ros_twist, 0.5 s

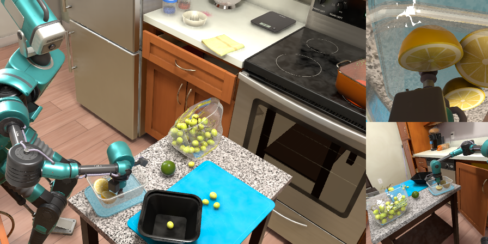R 452 -282 766, 0 0 -100, -89 46 0, 0. Camera 697 -1186 1817, -6 79 -61, 99 13 8

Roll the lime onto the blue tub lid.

twist: {linear: {x: 0.076, y: 0.066, z: 0.004}, angular: {x: 0.00, y: 0.00, z: 0.40}}
gripper: {position: 0.000}
